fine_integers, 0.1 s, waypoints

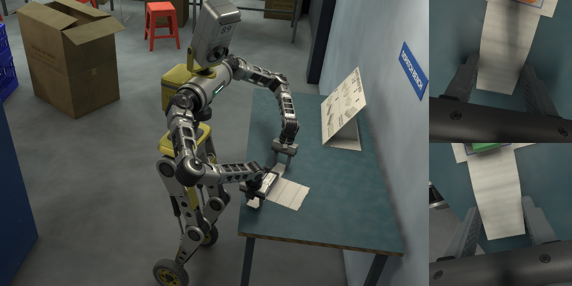R 379 -169 28, 1 28 -96, 100 -4 0, 49. L 393 129 14, -1 -20 -98, -100 4 0, 49. Base. Camera 756 -1457 1257, -33 74 -58, 90 44 5
37916,-16930,2776,-21151,-20288,-3039,4855,39251,12872,1380,20760,-21534,2072,4913,0,0,0

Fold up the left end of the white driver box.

37914,-16412,4152,-21196,-20280,-3036,4389,39239,12423,3407,20686,-21456,2204,4457,37,3,6
